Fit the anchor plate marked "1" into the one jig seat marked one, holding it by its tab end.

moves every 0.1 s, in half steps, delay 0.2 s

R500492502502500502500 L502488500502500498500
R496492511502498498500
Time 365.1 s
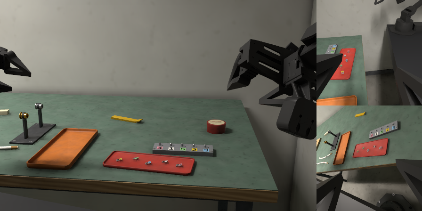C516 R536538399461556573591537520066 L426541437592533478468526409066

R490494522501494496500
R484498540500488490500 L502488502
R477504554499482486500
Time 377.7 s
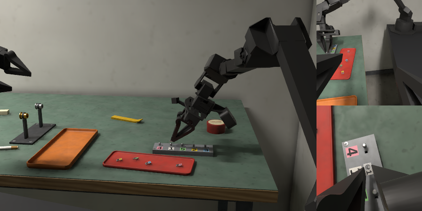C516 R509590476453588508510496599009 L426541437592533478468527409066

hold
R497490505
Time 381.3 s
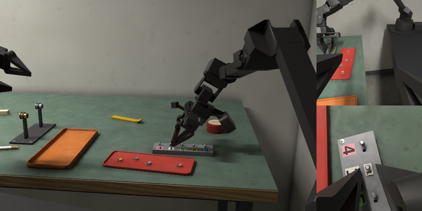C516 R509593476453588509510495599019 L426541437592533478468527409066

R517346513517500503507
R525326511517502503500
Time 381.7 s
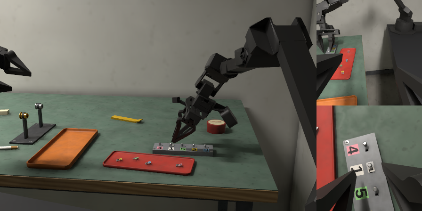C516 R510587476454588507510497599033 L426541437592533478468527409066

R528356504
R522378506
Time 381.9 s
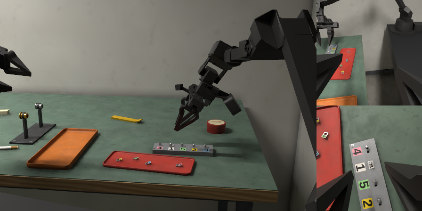C516 R512578476454588509510496599040 L426541437592533478468527409066

R513402505513500501500
hold
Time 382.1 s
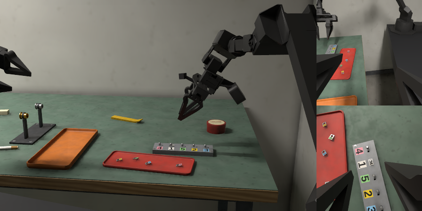C516 R515572476454588509510495599040 L426541437592533478468527409066

R503430505
hold
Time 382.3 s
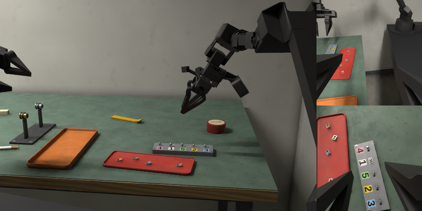C516 R516568476454588509510495599040 L426541437592533478468527409066

hold
hold
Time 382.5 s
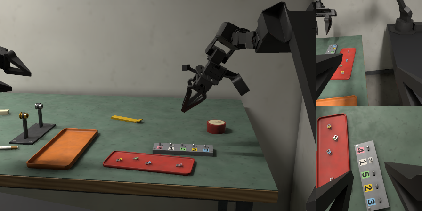C516 R516567476454588509510495599040 L426541437592533478468527409066

hold
hold
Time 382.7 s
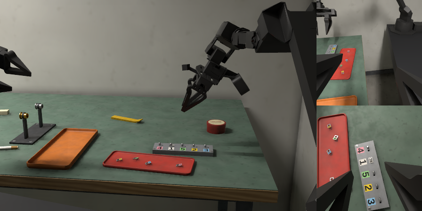C516 R516567475454588509510495599040 L426541437592533478468527409066

hold
hold
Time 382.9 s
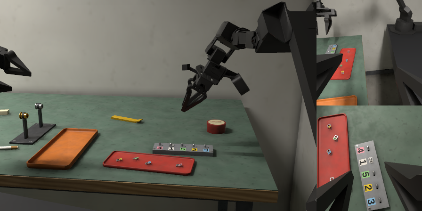C516 R516567475454588509510495599040 L426541437592533478468527409066

hold
hold
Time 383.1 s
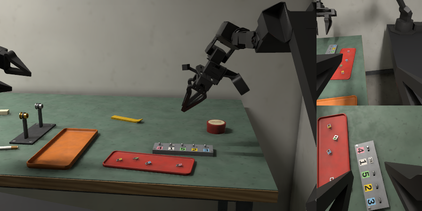C516 R516567476454588509510495599040 L426541437592533478468527409066

hold
hold
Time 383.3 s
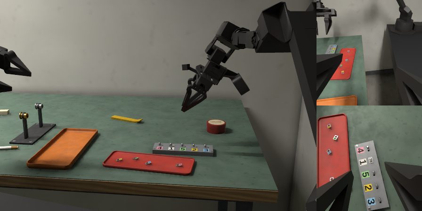C516 R516567476454588509510495599040 L426541437592533478468527409066

done
